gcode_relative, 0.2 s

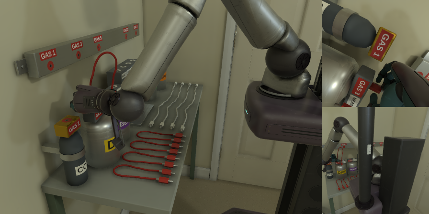R 612 164 221, 34 -90 -26, 94 35 0, 14, tips 17 26 106, 17 68 108, 7 43 73, -10 41 64, -22 40 58. Base. Camera 239 761 508, 23 -88 -41, -97 -25 0

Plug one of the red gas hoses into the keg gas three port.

G91 G1 X-1.7 Y2.7 Z1.3 A0.0 B0.0 C0.0 S14.2
M100 (middle) -1.0 -0.1 0.6
M100 (ring) 0.0 -1.0 0.3
